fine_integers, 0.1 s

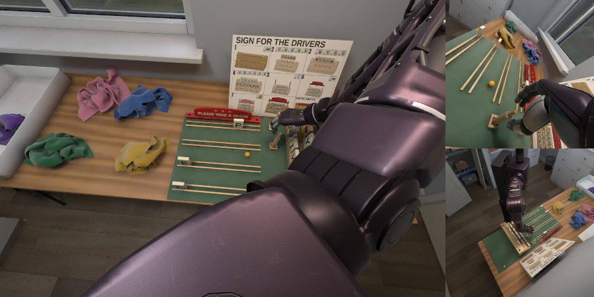R 264 -378 128, 1 0 -100, 84 55 0, 31, tips 12 17 105, 20 61 105, 5 62 105, -8 34 55, -18 33 50. Base. Head -32 64. Camera 103 -36 655, 37 -23 -90, -53 -85 0
26376,-37765,12756,14906,27589,25,3143,1209,1749,10465,1974,6123,10516,514,6179,10521,-809,3411,5524,-1773,3291,4975,0,0,0,-5585,11156

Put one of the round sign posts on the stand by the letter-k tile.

26435,-37788,12172,14913,27592,27,3126,1220,1729,10466,1971,6128,10514,506,6128,10520,-811,3412,5529,-1723,3295,4917,-1,5,0,-5582,11155
